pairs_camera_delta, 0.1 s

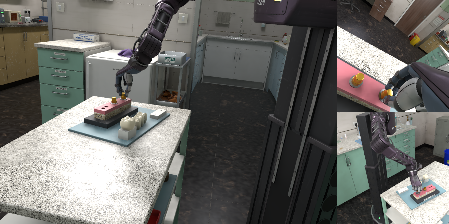R -159 -67 1014, -7 95 31, -83 -23 51, 7, tips 13 29 104, 20 49 105, 5 48 104, -8 35 47, -18 35 43. Base. Camera 360, 8 -94 -32

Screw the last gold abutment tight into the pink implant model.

position x=-1 y=+1 z=-1 rotation rx=-2.3 ry=+27.9 rz=+9.3 grip=-7 thumb thumb_x=+3 thumb_y=+16 thumb_z=-6 index index_x=-2 index_y=-7 index_z=-2 middle middle_x=+0 middle_y=-6 middle_z=-3 ring ring_x=+0 ring_y=+0 ring_z=+1 little little_x=+0 little_y=+0 little_z=+0 | base forward=+0 left=+0 turn_left=+0.0
